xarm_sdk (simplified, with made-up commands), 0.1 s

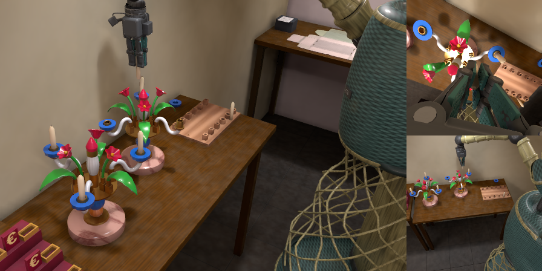R 892 -24 349, -4 -1 -100, -34 -94 2, 7. Base. Camera 726 1263 885, -4 -85 -53, -100 0 8
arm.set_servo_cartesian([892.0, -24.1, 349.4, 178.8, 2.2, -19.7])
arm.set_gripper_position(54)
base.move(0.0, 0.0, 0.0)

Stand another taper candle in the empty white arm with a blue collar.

arm.set_servo_cartesian([926.7, 16.4, 351.0, 178.9, 2.0, -19.6])
arm.set_gripper_position(0)
